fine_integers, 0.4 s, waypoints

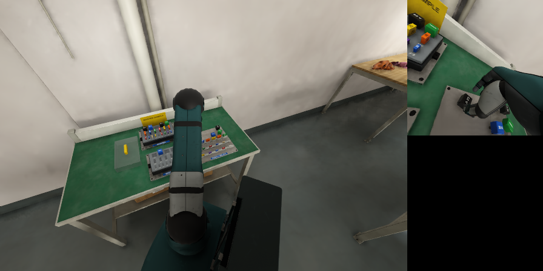R 315 -585 872, 1 0 -100, 37 -93 0, 23, tips 15 21 124, 15 74 125, 7 44 74. Base. Head -68 46. Camera -30 98 1618, 26 -64 -72, -93 -38 0
31507,-58481,87199,30826,5941,86,2290,1531,2075,12411,1491,7358,12544,650,4372,7439,0,0,0,-11845,8038

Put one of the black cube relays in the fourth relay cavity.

31337,-58696,84320,30817,6044,-17,2295,1546,2095,12428,1477,7341,12544,648,4373,7451,17,0,2,-11824,8036
